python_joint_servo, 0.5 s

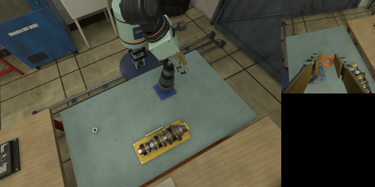R joints 19 28 116 50 43 56, 732 -57 1089, 24 47 -85, 90 -43 1, 42. Torso joints 153. Camera 1006 -376 1618, -42 14 -90, 45 89 -7
arm.servo_j([0.337, 0.493, 2.025, 0.876, 0.755, 0.979])
arm.gripper.move(0.042)
torso.move(0.153)

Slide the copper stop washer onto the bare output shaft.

arm.servo_j([0.407, 0.419, 2.140, 0.862, 0.774, 0.909])
arm.gripper.move(0.032)
